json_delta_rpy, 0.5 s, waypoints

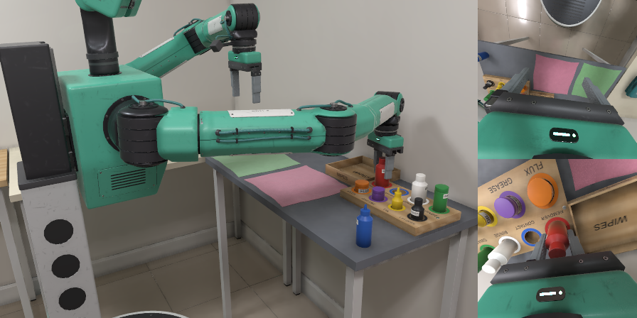R 782 -228 65, 0 -1 -100, 17 99 0, 41. L 421 -47 317, 0 0 -100, 0 100 0, 110. Base. Camera -132 -1101 546, 42 85 -33, 89 -46 -5

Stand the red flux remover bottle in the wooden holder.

{"right": {"position": {"x": -0.1, "y": 0.0, "z": -5.5}, "rotation": {"roll": 0.0, "pitch": -0.1, "yaw": -0.5}, "grip": 0.47}, "left": {"rotation": {"roll": 0.0, "pitch": -0.1, "yaw": 0.0}}, "base": {"forward": 0.2, "left": -0.1, "turn_left": 0.0}}
